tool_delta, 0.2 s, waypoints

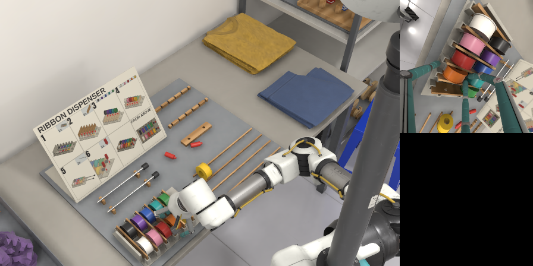R -112 1382 868, -34 88 33, -62 -48 62, 55, tips 0 -80 198, 10 6 200, -11 3 200. Base. Camera 1449, 0 75 66, 100 0 0

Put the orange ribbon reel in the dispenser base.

R500509465500500500501t500501501i500499500m498499501 B500500500
